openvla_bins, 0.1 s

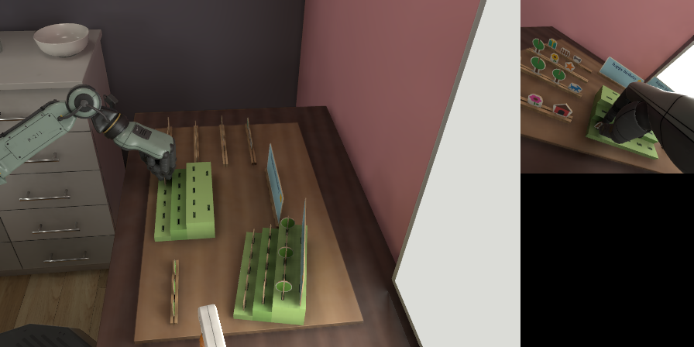R -241 2 1176, 10 76 64, 99 -2 -14, 0, tips 20 48 149, 22 64 150, 8 54 76, -14 51 67. Base. Camera 797, 3 -78 -63

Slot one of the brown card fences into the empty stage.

128 128 128 128 128 128 0 128 128 128 128 128 128 128 128 128 128 128 128 128 128 128
